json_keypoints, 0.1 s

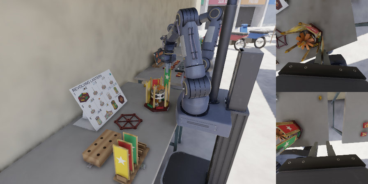R 340 -351 1148, 0 0 -100, 0 -100 0, 28. L 302 -136 1086, 0 0 -100, -48 -88 0, 4. Base. Camera 8 988 1460, 40 -81 -43, -90 -43 -2
{"right": {"points": [339.9, -350.4, 1267.8, 340.0, -327.1, 1147.7, 340.1, -374.8, 1147.9]}, "left": {"points": [301.8, -136.2, 1206.3, 296.2, -146.8, 1086.2, 307.8, -125.7, 1086.3]}, "base": [0.0, 0.0, 0.000]}

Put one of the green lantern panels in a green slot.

{"right": {"points": [339.9, -350.8, 1267.6, 340.0, -327.5, 1147.5, 340.1, -375.2, 1147.7]}, "left": {"points": [302.6, -136.2, 1162.5, 298.1, -145.4, 1042.5, 307.9, -127.7, 1042.5]}, "base": [0.1, -0.1, 0.000]}
